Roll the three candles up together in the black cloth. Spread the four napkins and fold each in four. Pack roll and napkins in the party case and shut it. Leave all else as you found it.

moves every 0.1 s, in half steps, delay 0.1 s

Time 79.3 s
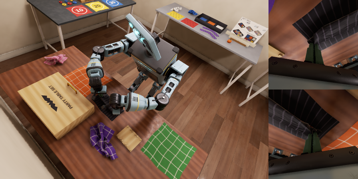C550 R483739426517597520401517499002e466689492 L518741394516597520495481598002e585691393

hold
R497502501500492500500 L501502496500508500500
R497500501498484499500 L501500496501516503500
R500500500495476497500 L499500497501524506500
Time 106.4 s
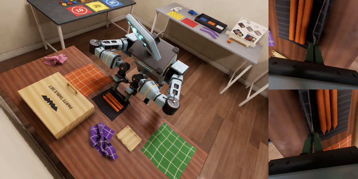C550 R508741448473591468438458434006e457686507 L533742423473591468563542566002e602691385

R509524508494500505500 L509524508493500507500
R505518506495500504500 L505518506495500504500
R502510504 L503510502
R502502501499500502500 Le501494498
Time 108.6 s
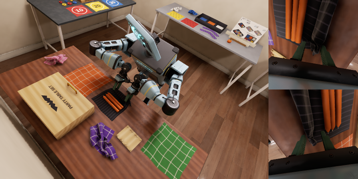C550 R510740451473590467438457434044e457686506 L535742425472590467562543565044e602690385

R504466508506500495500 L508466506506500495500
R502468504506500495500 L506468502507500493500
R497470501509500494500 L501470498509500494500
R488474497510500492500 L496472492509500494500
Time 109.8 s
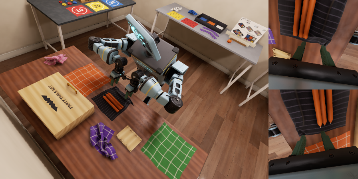C550 R504726449485597482433476429044e455681511 L534728421484597481567524571044e604684385

L500500500
R498500499500500500492 L498500499500500500492
R491504489501500498500 L490504490504500498500
R480508477502500497500 L476508479505502496500e494502501
R467512463506502495500e502506494 L461512464507502493500e485502504
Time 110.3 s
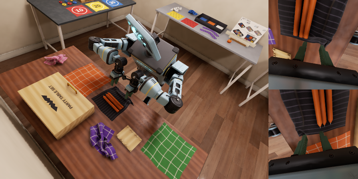C550 R503727448485597483433477429036e455682511 L532728419485597483567522571036e603684385

R459514453510502492500e505504489 L454512454508502491500
R455514448511502491500e507510483 L449514451510502492500
R454514447508502491500 L447516450510502492500
R454516450508502491500 L449518451511502491500
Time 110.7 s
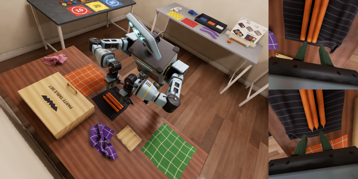C550 R496729439490599489432485429036e457683508 L524730411490599489569515571036e599685386

R455512448508502491500 L447510450510502492500
R457516449510502492500 L449516451508502491500
R459516453509502494500 L454518454507502493500
R467522463505502496500 L463522465505500496500
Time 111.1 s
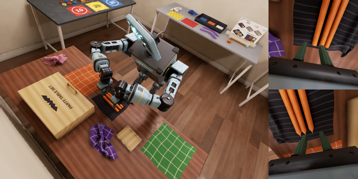C550 R485733427498600498430497429036e461687500 L511735399498600498571502571036e587689392

R478526475501502498500 L475526476504500498500
R485528483 L484530484
R489532488 L489532488
R491534489e503510495 L489534488
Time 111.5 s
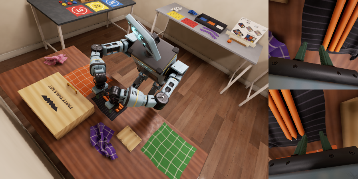C550 R481739421500600500429500430036e463690497 L506741394500600501571499570036e583692394

R491530489 L490532490
R491524492 L493526493
R496518495 L495518494
R497510498
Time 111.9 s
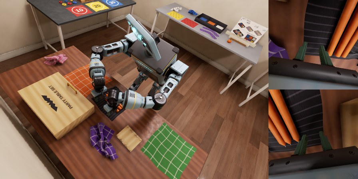C550 R479745419500600499429499430036e463692496 L505746392500600501571499570036e582695395

R498502499 L498502499
L500500500
hold
R500500500
R501506498 L498504499
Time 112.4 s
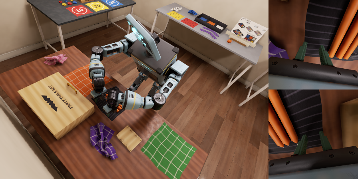C550 R479746419500600499429499430036e464693496 L504747392500600501571500570036e581695395

R499510497 L497510498
R498512496503500499500 L498512496497500501500e500498500
R497512498 L499512497
hold
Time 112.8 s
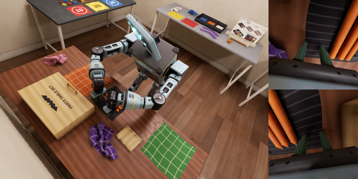C550 R478748418500600500429500430036e464694495 L504749391500600499571501570036e581695395

hold
R500500500
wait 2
R500504500 L498504499
R500506500 L498506499
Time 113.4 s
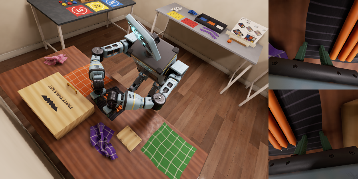C550 R478748418500600500429500430036e464694495 L504750391500600499571501570036e581696395

R500508500 L500508500
R500508500 L500508500
R500510500 L500508500
L500510500
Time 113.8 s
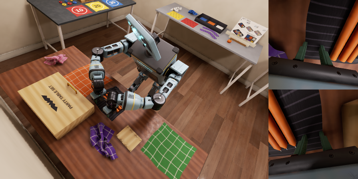C550 R478749418500600500429500430036e464695495 L504751391500600499571501570036e581696395

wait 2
R500510500500498500497 L500510500500500500497
R502508501 L502508501
R502508501500500500497 L502508501500500500497
R500508500502500501497 L500510500500500500497
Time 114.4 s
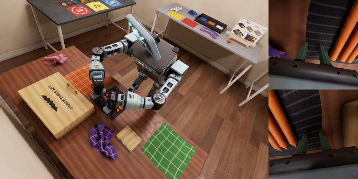C550 R478749419500600500429500429033e464695495 L504751391500600499571500570031e581696395

L500508500500500500497
R500508500500500500497 L498508499500500500497
L498510499500500500497
R498508499500502500497 L498508499500500500497
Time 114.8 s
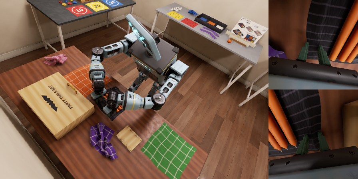C550 R479749419500600500429500429028e464695495 L504751391500600500571500570027e581696395

hold
R498510499500500500497 L499508497500500500497
hold
R497508501502500501497 L498510499500500500497
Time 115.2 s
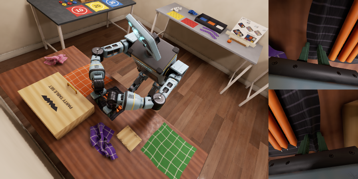C550 R479749419500600499429500429023e464695495 L504751391500600500571500570023e581696395

hold
R498508499500500500497 L501510498500500500497
hold
R499508502501500498497 L499508497500500500497
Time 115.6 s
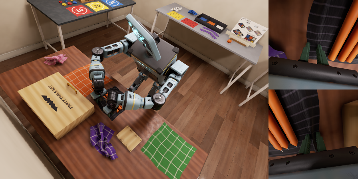C550 R479749419500600499429500429018e464695495 L504751391500600500571500570020e581696395

hold
R497508501502500501497 L498510499500500500497
hold
R500508500502500501497 L500508500500500500497
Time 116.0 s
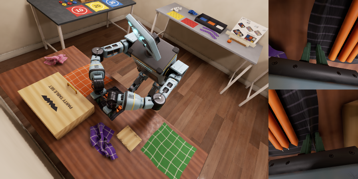C550 R478749419500600500429500429012e464695495 L504751391500600500571500570016e581696395

hold
R500508500501500498497 L501508498500500500497
hold
R497508501500500500497 L498510499500500500497
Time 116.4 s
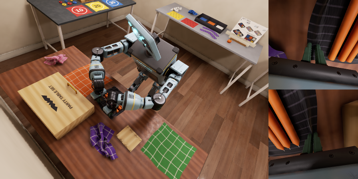C550 R479749419500600500429500429004e464695495 L504751391500600500571500570012e581696395

hold
L501510498500500500497
hold
L499508497501500498497
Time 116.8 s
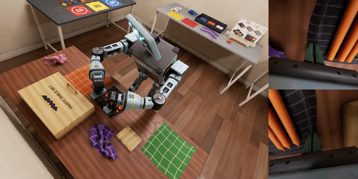C550 R479749419500600499429500429002e464695495 L504751391499600499571501570004e581696395

R497510501502500501506
L501510498500500500500
R499508502
hold
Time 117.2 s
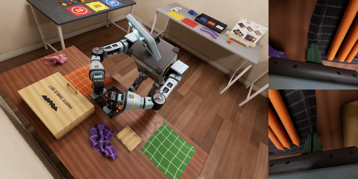C550 R479749419500600500429500429002e464695495 L504751391499600500571501570000e581696395

L502510501
R501508503
L502508501
R501508503 L503508502
R502508504
